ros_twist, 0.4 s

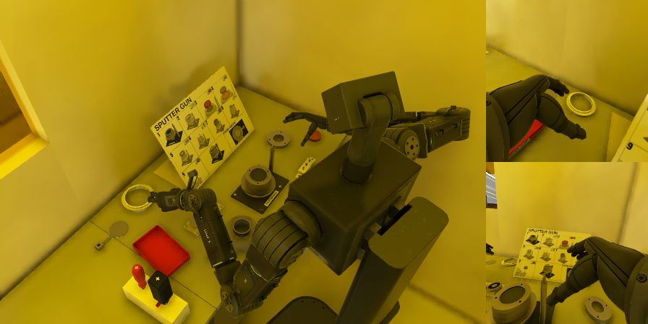R 431 -242 225, 33 69 -65, 89 0 45, 81, tips 13 -10 103, 18 89 104, 3 90 105, -11 90 102, -24 88 86. L 568 215 142, 68 -32 -66, -44 -90 -2, 72, tips 13 4 105, 20 -79 106, 5 -83 105, -8 -34 56, -18 -33 50. Base. Camera -237 588 1249, 50 -44 -75, -66 -75 0

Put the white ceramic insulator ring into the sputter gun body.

right_twist: {linear: {x: 0.000, y: 0.000, z: 0.000}, angular: {x: 0.00, y: 0.00, z: 0.00}}
right_gripper: {position: 0.081}
right_thumb: {thumb_x: 0.000, thumb_y: 0.000, thumb_z: 0.000}
right_index: {index_x: 0.000, index_y: 0.000, index_z: 0.000}
right_middle: {middle_x: 0.000, middle_y: 0.000, middle_z: 0.000}
right_ring: {ring_x: 0.000, ring_y: 0.000, ring_z: 0.000}
right_little: {little_x: 0.000, little_y: 0.000, little_z: 0.000}
left_twist: {linear: {x: 0.057, y: 0.013, z: -0.057}, angular: {x: 0.46, y: 0.29, z: -0.34}}
left_gripper: {position: 0.037}
left_thumb: {thumb_x: 0.000, thumb_y: -0.039, thumb_z: 0.000}
left_index: {index_x: 0.000, index_y: 0.033, index_z: 0.000}
left_middle: {middle_x: 0.000, middle_y: 0.036, middle_z: 0.000}
left_ring: {ring_x: 0.000, ring_y: 0.000, ring_z: 0.000}
left_little: {little_x: 0.000, little_y: 0.000, little_z: 0.000}
cmd_vel: {linear: {x: 0.000, y: 0.000}, angular: {z: 0.000}}
